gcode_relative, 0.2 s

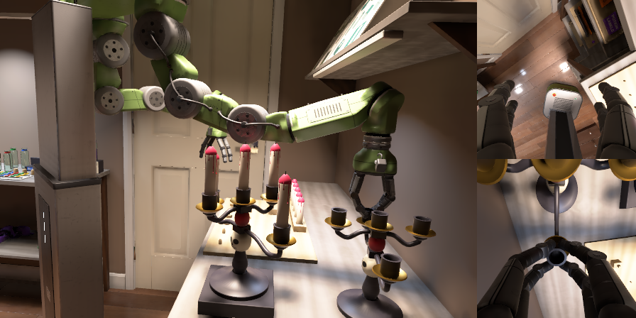R 388 -644 978, 0 0 -100, -61 79 0, 3, tips 19 -8 147, 18 11 147, -18 10 148, -18 -12 147. L 546 180 966, 0 0 -100, 17 -99 0, 126, tips 18 74 147, 18 -74 147, -18 -74 147, -18 74 147. Base. Camera -342 -1008 1217, 64 75 -17, 76 -65 4

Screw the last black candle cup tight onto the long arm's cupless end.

T1 G91 G1 X-0.2 Y-0.2 Z-0.1 A-0.1 B0.0 C-25.9 S0.0
T1 M100 (thumb) -0.7 7.1 -3.0
T1 M100 (index) 0.0 -9.7 -5.5
T1 M100 (middle) 0.0 -9.2 -4.8
T1 M100 (ring) 0.0 10.4 -5.0
